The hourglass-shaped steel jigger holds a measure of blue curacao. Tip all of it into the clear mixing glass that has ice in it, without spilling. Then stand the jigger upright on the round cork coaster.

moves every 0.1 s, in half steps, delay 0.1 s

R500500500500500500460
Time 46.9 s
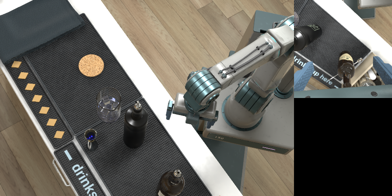C565 R550799370500600500598500482110e619758421

R500500503500504500460
R500500508500508500460
R499500524500518500490
R496500541499530499500
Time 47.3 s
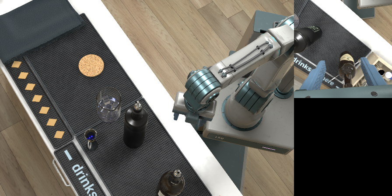C565 R550799371500600500597500478064e620758421

R494502557496538499500
R493506566496540499500
R489512571496540499500
R486516571496540496500
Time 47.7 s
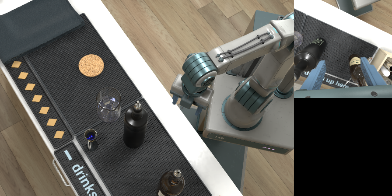C565 R549800383501600497588498453064e623758426

R483520568493540496500
R480522568493540496500
R478524565493538496500
R473528561493538493500
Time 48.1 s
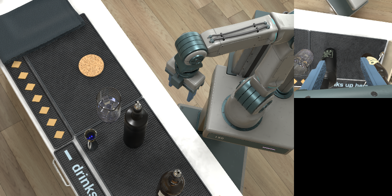C565 R545804397503600492571492430064e626759428

R468530555491540492500
R463532551491540492500
R456532544490538490500
R452530537491536489500
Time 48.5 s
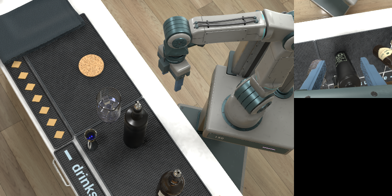C565 R538810408505599484548484414064e623758427

R446530528490536487500
R443528523490538487500
R439526516489536486500
R434524510490536484500
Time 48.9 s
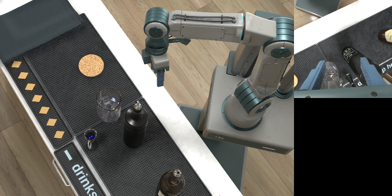C565 R527816414509596475521474406064e611758420

R428522502489534483500
R425520493489534480500
R424518486489534480500
R422518479490532479500
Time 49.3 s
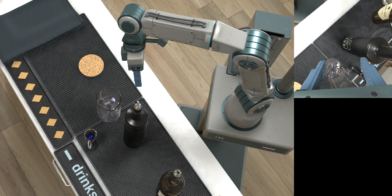C565 R512821414515592465493465406064e591763412

R421518475489532477500
R419518470490530476500
R419518465489530475500
R422518459490528473500
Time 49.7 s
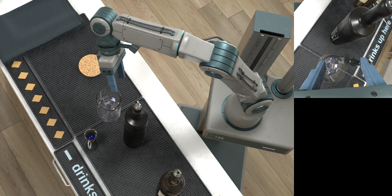C565 R495824408521586454467462414064e569773409

R425522456491528472500e414568524
R429526455490526470500e421572540
R435532458490526470500e424578543
R441538458493524467500e427588540
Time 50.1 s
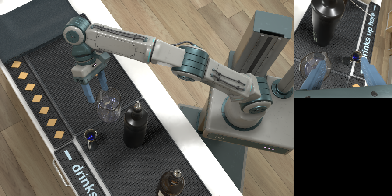C565 R480829400529578444443467425064e551788413

R449546455494522466500e432592543
R459554459494520466500e441598545
R467562468493520467500e448596541
R477572472494518466500e458592526
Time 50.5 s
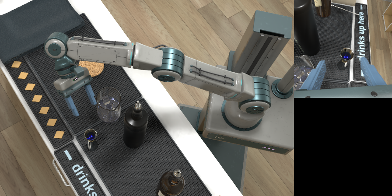C565 R470839391538567437426481435064e536807422

R487576476496514467500e470578513
R496572482499510473500e482556504
R501556490500508480500
R504538496499506487500
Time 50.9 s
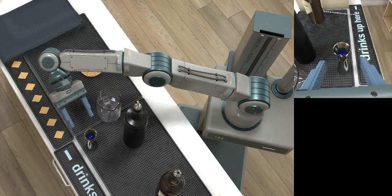C565 R468854387545557431418496443064e529824425

R504522499499502493500
hold
hold
hold
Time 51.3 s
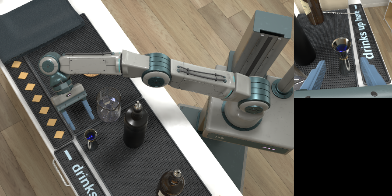C565 R468858387547554430417500444064e529826426

R503508494
R507520490
R516534479499494499500
R523544472496488496500
R527546465496486496500
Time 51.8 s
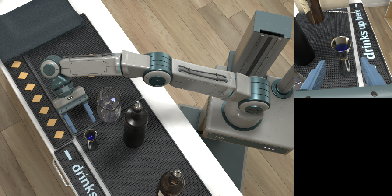C565 R470862385548554431418500443064e529823425

R528538463496488496500
R528524466
R523518472
R516510482
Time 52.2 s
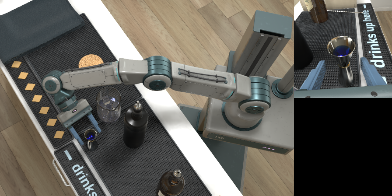C565 R475870377555550433423501436064e529823421

R511504489
R504500493
R503500497500498500500
hold
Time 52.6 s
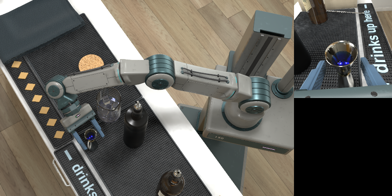C565 R478871374555550433423501437064e531819421

R500500500500500500460
R500500500500500500460
R500500500500500500460
R500500500500500500490
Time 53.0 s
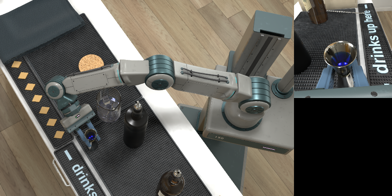C565 R478871374555550434423500436025e530820420

R500500500500500500490
R500500500500500500490
hold
hold
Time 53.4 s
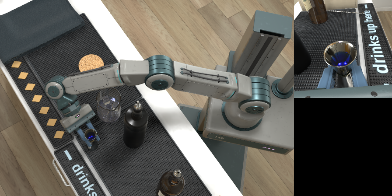C565 R478871374555550434423500436025e530820420

hold
hold
R500494500499500501500
R499486501
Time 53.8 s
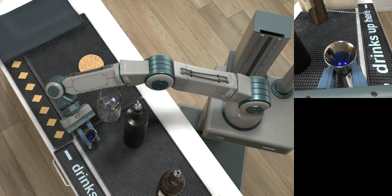C565 R478871374555550434423500436025e530820420

R493472507
R486462514
R470454527499508499500
R460452540499516499500
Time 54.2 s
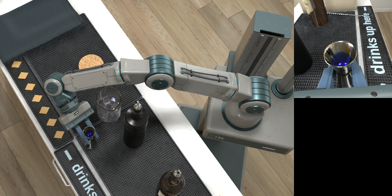C565 R476866376555551434423500436025e530820421

R461454551500524500500
R469458551500530500500
R479464547500534500500
R489470542499534501500
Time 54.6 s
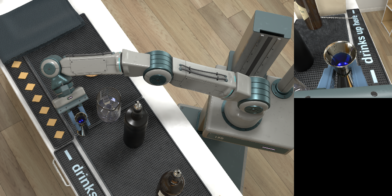C565 R468857385544550426414500449025e530821427

R496474538499534501500
R501478535500534500500
R506480534500534500500
R509480534500534503500
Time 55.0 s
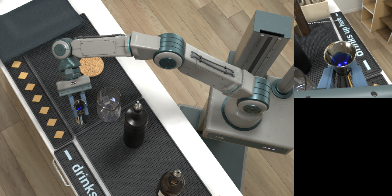C565 R467852393525549417404500471025e539806435

R509480537500532508500
R509482540499528516500
R509486540499522521500
R511488540500516523500
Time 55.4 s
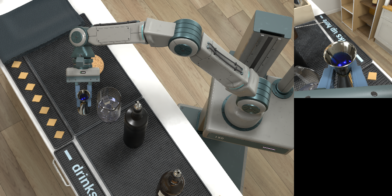C565 R469848400502549413400494494025e550791439

R514490534501508521500
R513490527501504518500
R510494518500502511500
R507496513499500507500
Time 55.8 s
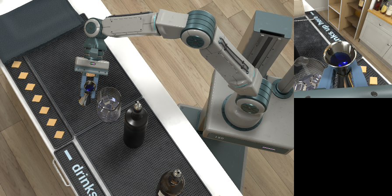C565 R471846407488549414402479502025e558784441

hold
R501498501
hold
hold
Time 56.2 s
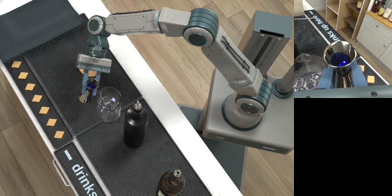C565 R472845409486548413403476502025e559783442

hold
hold
hold
hold
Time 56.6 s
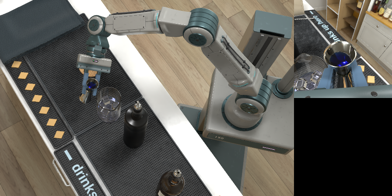C565 R472845409486548413403476502025e559783442

hold
hold
hold
hold
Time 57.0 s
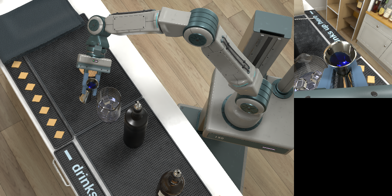C565 R472845409487548413403476502025e559783442

hold
R501500499501500507500
R503498497501498513500
R504496496501494521500
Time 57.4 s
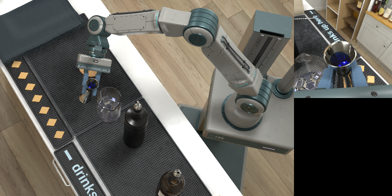C565 R472846409486548413403474502025e560783442

R504496493501488527500
R501496490499484533500
R503498489497482534500
R503500489497482534500
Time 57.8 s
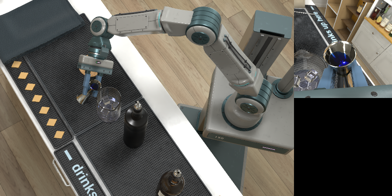C565 R473845407483545412410457495025e561782442

R503500489496482533500e496510518
R500498489494480534500
R501498490493480533500
R500496489493480533500
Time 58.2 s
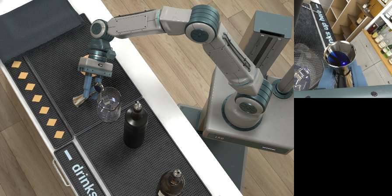C565 R473845405485539409424436485025e560784446

R503496489490482533500
R503496489490482533500
R504496490489482531500
R504494490487484533500
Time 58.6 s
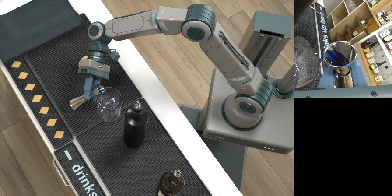C565 R473844403489530405444419481025e558787449

R506494492486486534500
R507492493486486534500
R507488496485488533500
R506488497485490533500
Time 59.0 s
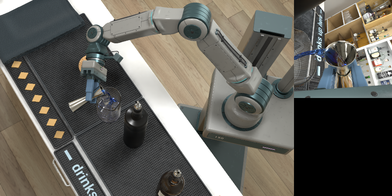C565 R474843401494519402467407484025e556791452

R507488499483490534500
R507486499482492533500
R507484501482496533500
R508484503480498534500
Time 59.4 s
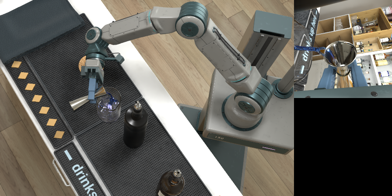C565 R476840401497506400491401495025e554795456

R510484504482500535500
R511486506482500533500
R511484506482500533500
R511486506482500533500
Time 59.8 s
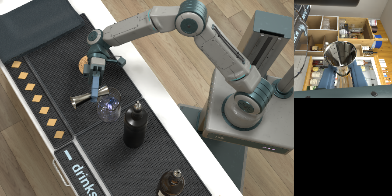C565 R478837401498492400515402508025e555797460

R511488506483498531500
R510490504487498524500
R508492503492500514500
R504496501496500507500
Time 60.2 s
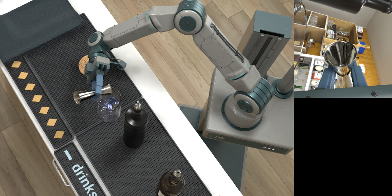C565 R480834403502480402536409519025e554800463

hold
hold
hold
hold
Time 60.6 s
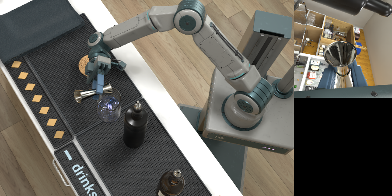C565 R480834403502478402539410521025e554801464

hold
hold
hold
hold
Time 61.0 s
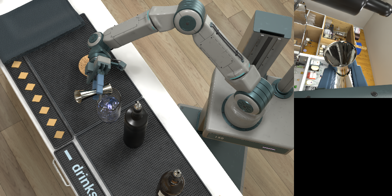C565 R480834403502478402538410521025e554801464

hold
hold
hold
hold
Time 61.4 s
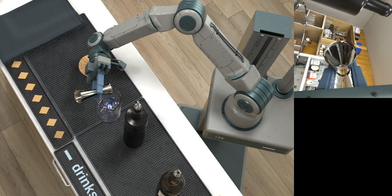C565 R480834403502478402538410521025e554801464

hold
hold
R500500500503500494500
R499500499507500487500
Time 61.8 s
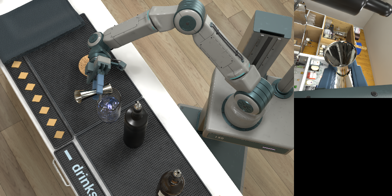C565 R480834403502478402538410521025e554801464

R496498501514500475500
R493500507521502462500
R492502517527504450500
R492506525528506443500
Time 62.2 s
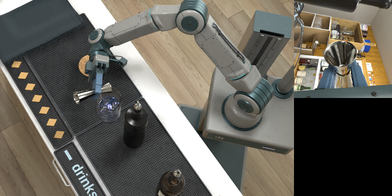C565 R479834403499488401522403512025e556797461

R489508534530512442500
R487512541527518442500
R489514548525524443500
R487514552521532445500
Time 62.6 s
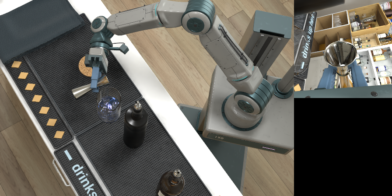C565 R477836410491510401481402492025e560790457

R487516555517538446500
R487518555513540448500e528474491
R487520555507542448500
R487520558503544449500
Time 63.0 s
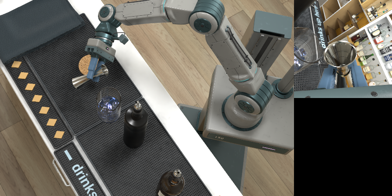C565 R474839421475529408443419490025e565784454

R489522557500546452500
R489522557497548452500
R487524558491548452500
R489526559487546453500
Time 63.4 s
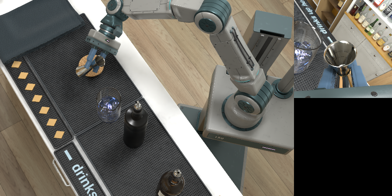C565 R472844433459541418418445513025e569780452

R489532559483542452500
R490538561480538452500
R487548564477534455500
R489560565477528460500
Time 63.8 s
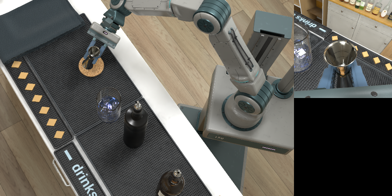C565 R469850445452548427413478543025e567781453

R490568552486520475500
R493568535494510492500
R496554516500504500500
R500540506
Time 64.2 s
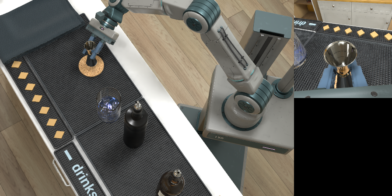C565 R467864456451550429418500557025e561790459

R500524500
R501514499
hold
hold
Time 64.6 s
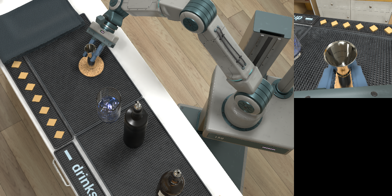C565 R467870457450550429418500558025e559792460

hold
R500500500500500500539
hold
hold
